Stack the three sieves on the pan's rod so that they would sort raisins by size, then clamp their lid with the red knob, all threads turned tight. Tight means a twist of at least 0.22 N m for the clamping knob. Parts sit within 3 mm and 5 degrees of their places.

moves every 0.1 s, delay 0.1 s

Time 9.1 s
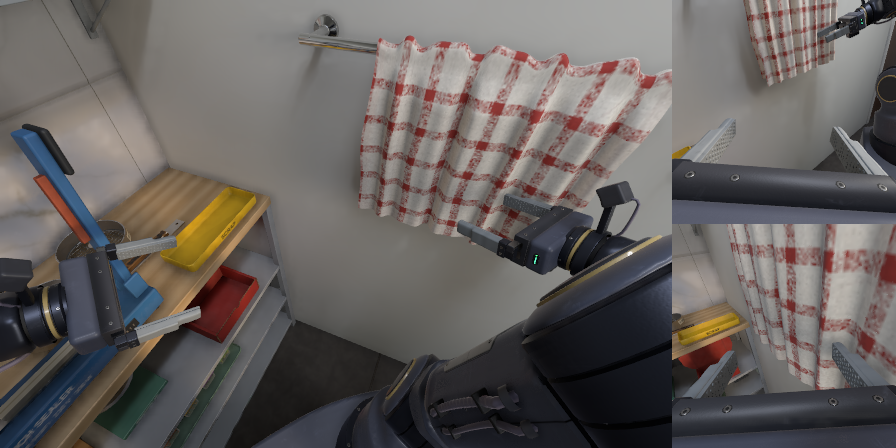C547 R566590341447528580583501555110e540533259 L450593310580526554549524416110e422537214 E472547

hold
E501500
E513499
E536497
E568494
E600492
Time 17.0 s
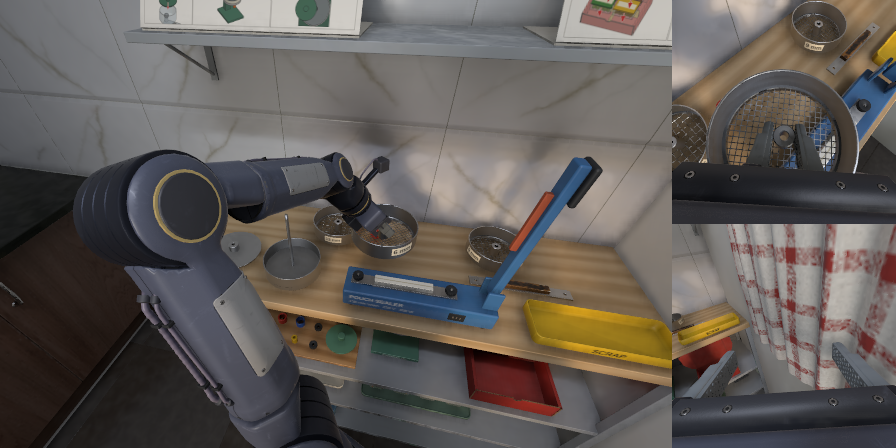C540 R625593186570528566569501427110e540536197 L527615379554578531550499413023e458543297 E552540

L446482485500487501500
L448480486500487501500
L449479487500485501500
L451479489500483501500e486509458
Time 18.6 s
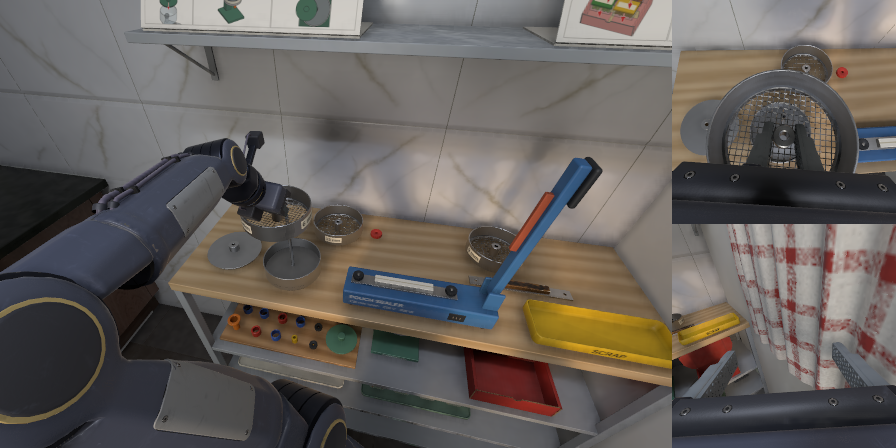C540 R625593186570528566569501427110e540536197 L472601378520579558594500467023e456543267 E552540

hold
hold
L501500500
hold
L501500500
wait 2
L504500510
L507500520
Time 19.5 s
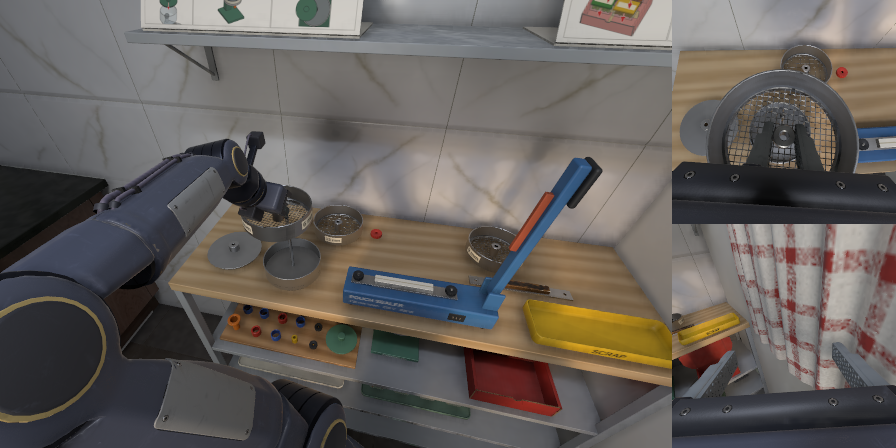C540 R625593186570528566569501427110e540536197 L472601379520579558594500467023e457543269 E552540

L507501521
L505501516
L502502509
L501505504
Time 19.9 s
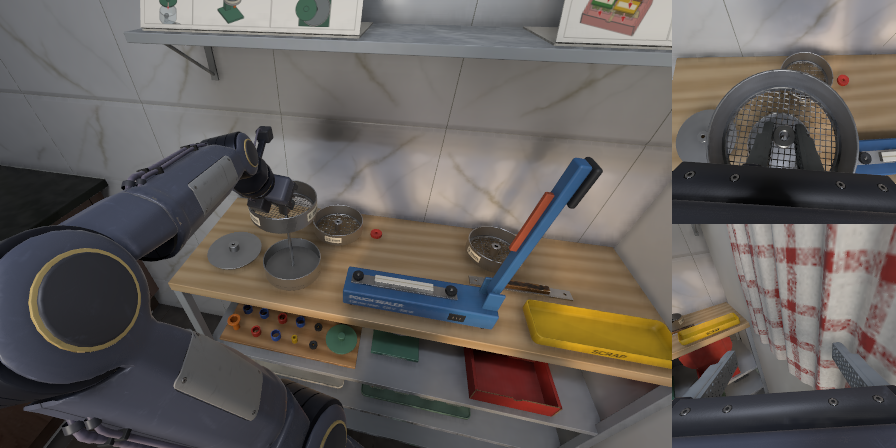C540 R625593186570528566569501427110e540536197 L475602386520579558594500467023e459541276 E552540

L501507501
L500507500
L500508499
L500510499
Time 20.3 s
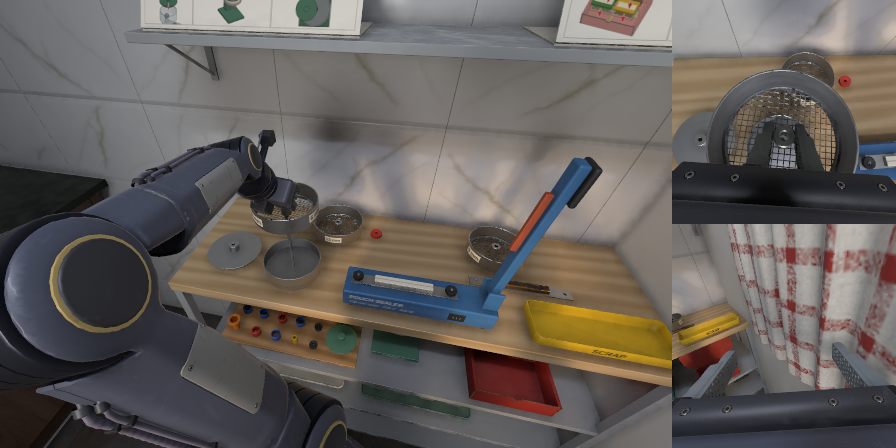C540 R625593186570528566569501427110e540536197 L475605387520579558594500467023e459541277 E552540

L500519499
L500530499
L500539500
L500545500e500501520
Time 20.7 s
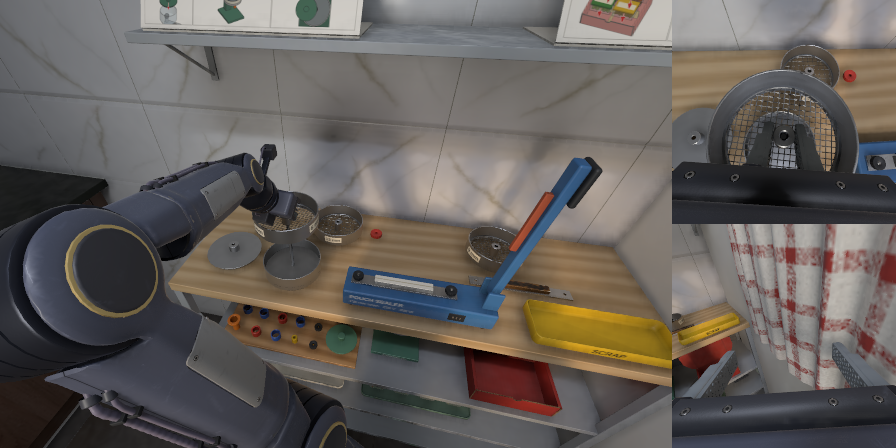C540 R625593186570528566569501427110e540536197 L475615387520579558594500467023e460540282 E552540

L500546499e499502523
L500543499
L500534499
L500524499
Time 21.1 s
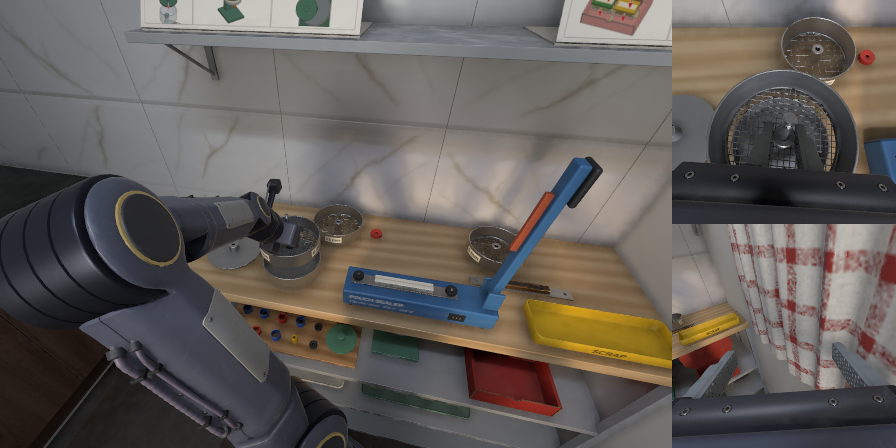C540 R625593186570528566569501427110e540536197 L475635387521579558594500467023e460541292 E552540

L499516499
L499512499500499500527
L500506500
L500501500500500500500
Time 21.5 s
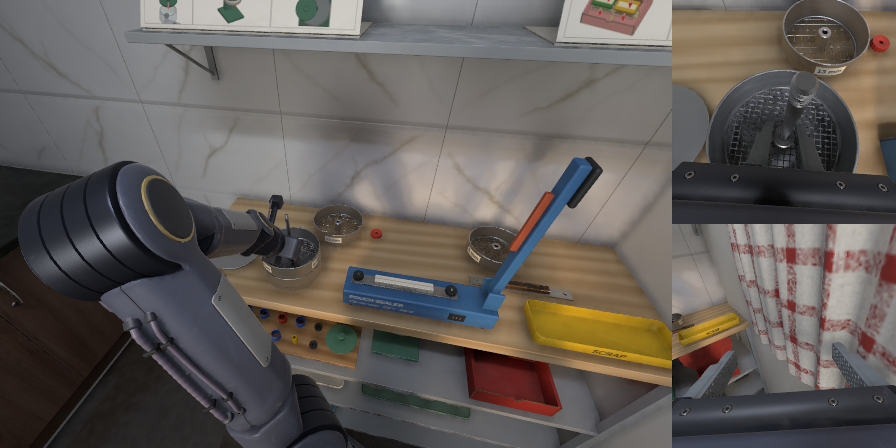C540 R625593186570528566569501427110e540536197 L475641387520579558594500467023e459542295 E552540

hold
hold
hold
hold
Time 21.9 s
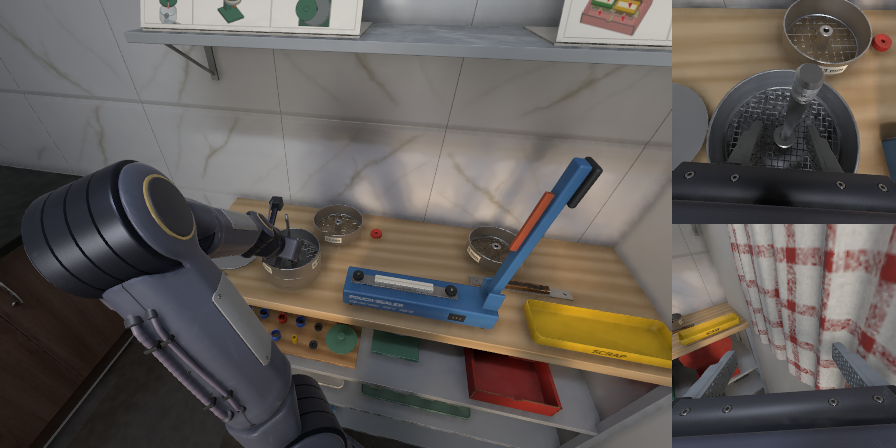C540 R625593186570528566569501427110e540536197 L475641387520579558594500467050e459542296 E552540

hold
L498491492
L496482484e494498472
L493473476
L495466472500501500500
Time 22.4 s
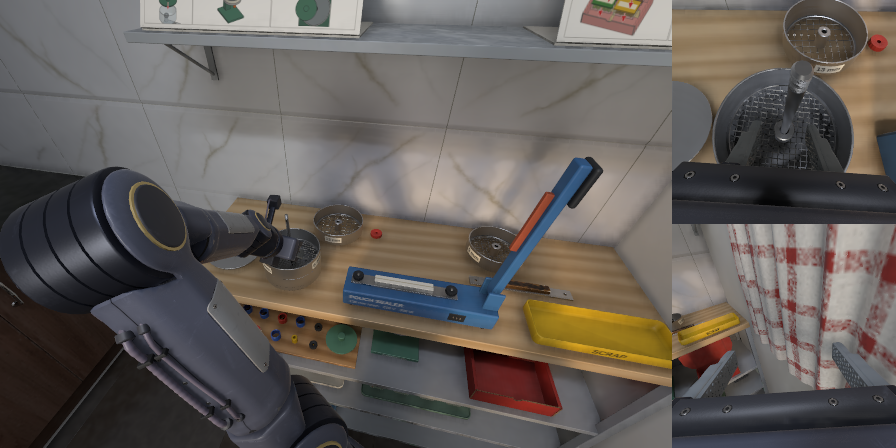C540 R625593186570528566569501427110e540536197 L474637383520579558594500467050e457541285 E552540

L511467474500505500500
L532472480500509499500
L546481489500512499500
L553486494500513499500
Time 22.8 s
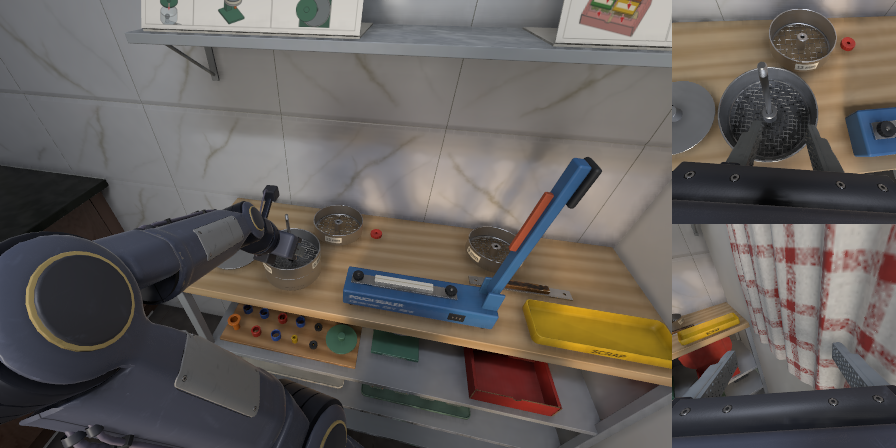C540 R625593186570528566569501427110e540536197 L481624373525578557591500459050e458542271 E552540

L555492498500513499500
L557494501501513499500
L557496504501513499500
L555498507500512499500
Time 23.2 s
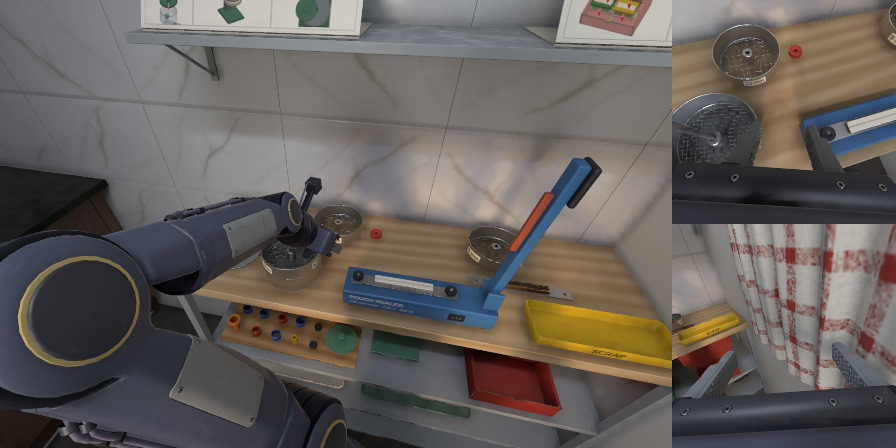C540 R625593186570528566569501427110e540536197 L504620373536578552582500443050e460541278 E552540

L556500509500511498500
L555502510501510499500
L555503511501510499500
L553504512501510499500
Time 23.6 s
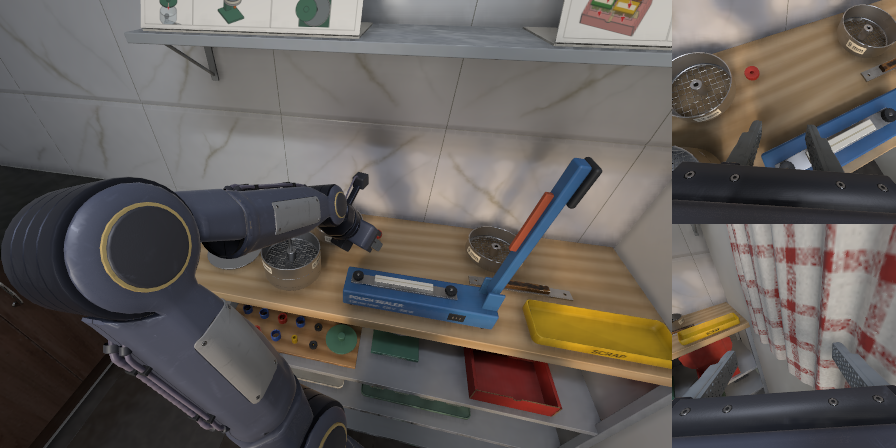C540 R625593186570528566569501427110e540536197 L528621377544577546572500431050e466539294 E552540

L553504513501511499500
L552505513501511499500
L551505513501511499500
L552505513501511499500
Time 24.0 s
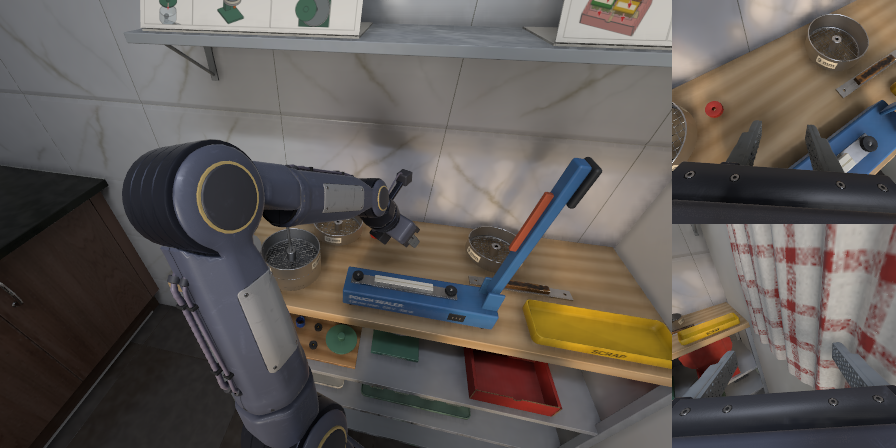C540 R625593186570528566569501427110e540536197 L550623382551577538560499420050e477541310 E552540

L553505513500511499500e533510532
L552505513500511499500
L551504513501511499500
L550505513501511499500
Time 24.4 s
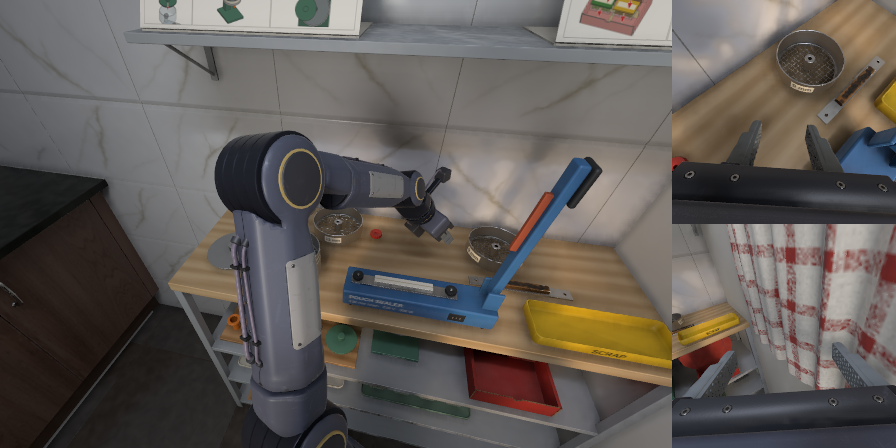C540 R625593186570528566569501427110e540536197 L573626388558576529546499411050e491546323 E552540

L551507512501511499500
L550509513501510499500
L546513512501508499500
L542518511501507499500
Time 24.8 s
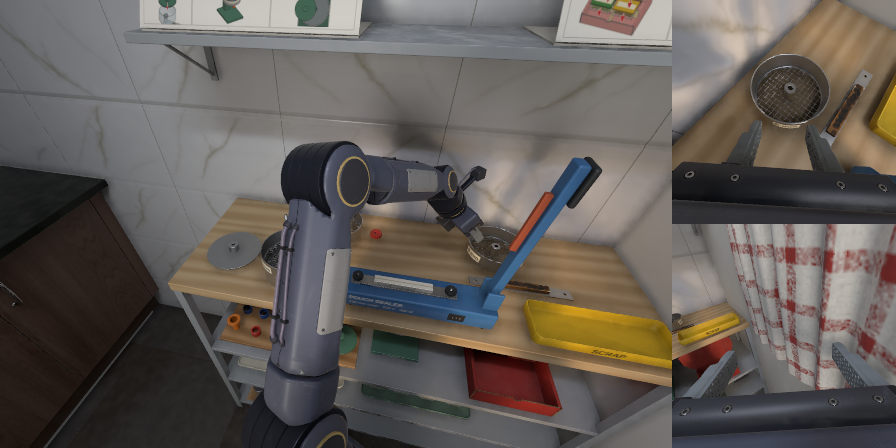C540 R625593186570528566569501427110e540536197 L594629394562576521532499405050e506557335 E552540

L532519507501505499500
L519516505
L508509502
hold
